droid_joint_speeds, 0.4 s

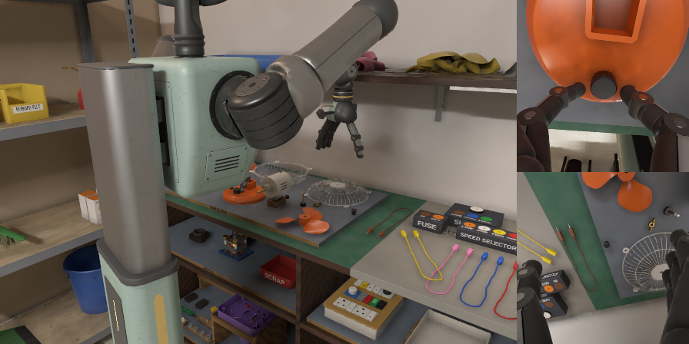R joints 120 1 -117 80 -69 34 78, 557 21 1046, 0 0 -100, 0 100 0, 126, tips 0 -75 145, 23 74 147, 0 74 147, -23 74 147. L joints -52 122 18 118 -49 2 -118, 408 396 848, -2 -1 -100, 25 -97 0, 35, tips 0 27 145, 23 -100 131, 0 -26 147, -23 -100 131. Torso joints 734. Base. Camera -350 -791 1369, 56 77 -31, 80 -59 -2

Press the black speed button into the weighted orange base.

[0.00, 0.00, 0.00, -0.01, 0.00, 0.00, 0.00, 0.00, 0.000, 0.000, 0.000, 0.000, 0.000, 0.000, 0.000, 0.000, 0.000, 0.000, 0.000, 0.000, 0.09, -0.01, -0.01, 0.04, -0.05, 0.01, 0.01, 0.72, 0.000, 0.000, 0.000, 0.000, 0.000, 0.000, 0.000, 0.000, 0.000, 0.000, 0.000, 0.000, 0.000, 0.000, 0.000, 0.000]
